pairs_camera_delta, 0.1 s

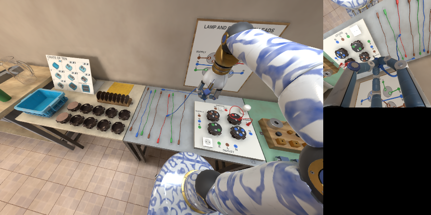R 207 -53 507, 0 54 84, -43 -76 49, 3, tips 0 -4 142, 11 4 145, -11 3 145. Base. Head 12 52. Camera 717, 0 -62 -78

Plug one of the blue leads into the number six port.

position x=+63 y=+2 z=+9 rotation rx=+0.0 ry=-1.7 rz=-3.8 grip=+12 thumb thumb_x=+0 thumb_y=+13 thumb_z=-9 index index_x=-27 index_y=-12 index_z=-20 middle middle_x=+27 middle_y=-13 middle_z=-20 | base forward=+0 left=+0 turn_left=+0.0
